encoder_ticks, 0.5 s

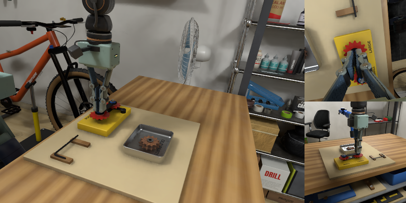R joints -3 26 10 99 -5 55 -77, 514 93 88, 0 0 -100, -100 -5 0, 6. Torso joints 324. Base. Camera 825 -412 372, -26 88 -41, 94 33 10
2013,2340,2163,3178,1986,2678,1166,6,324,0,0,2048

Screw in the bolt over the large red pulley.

1900,2340,2019,3173,2062,2680,1830,0,324,0,0,2048
